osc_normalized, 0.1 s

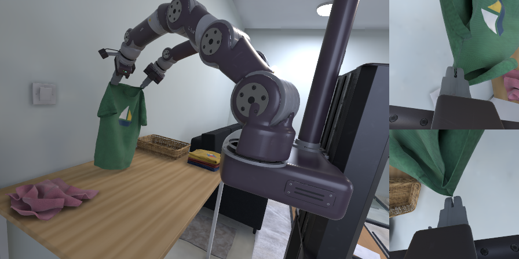R 710 -246 457, 70 -6 -71, 63 53 57, 1. L 707 -49 459, 66 -25 -71, -59 41 -69, 2. Base. Camera 39 582 463, 37 -91 -19, -90 -40 14

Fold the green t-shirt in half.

[0.033, -0.002, -0.008, 0.072, -0.050, -0.064, 0.94, 0.034, 0.001, -0.008, -0.080, -0.019, 0.061, 0.94, 0.000, 0.000, 0.000]
